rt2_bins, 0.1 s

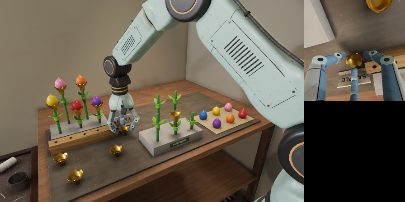R 530 -32 45, -1 0 -100, 92 38 0, 49, tips 0 -32 146, 28 16 146, -28 16 146. Base. Camera 31 407 452, 57 -71 -41, -79 -62 -2

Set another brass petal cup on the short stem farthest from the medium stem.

0 128 128 126 128 128 128 175 128 131 128 125 126 128 131 126 128 128 128 128
